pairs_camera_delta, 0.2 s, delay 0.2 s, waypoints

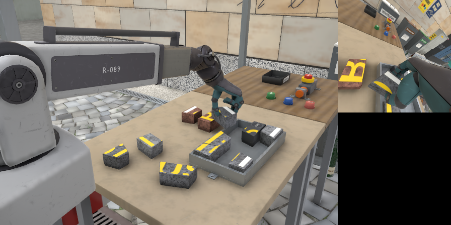R 198 -5 1033, 1 91 42, 95 -14 27, 48, tips 14 15 122, 24 77 123, 7 78 123, -8 28 66, -16 31 57. Base. Camera 533, -2 -91 -41

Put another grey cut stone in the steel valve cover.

position x=+96 y=+41 z=-88 rotation rx=+0.2 ry=+48.5 rz=+21.6 grip=-15 thumb thumb_x=+3 thumb_y=+33 thumb_z=-10 index index_x=-2 index_y=-17 index_z=-3 middle middle_x=-1 middle_y=-18 middle_z=-6 ring ring_x=+0 ring_y=+0 ring_z=-2 little little_x=+0 little_y=+0 little_z=+1 | base forward=+0 left=+0 turn_left=+0.0
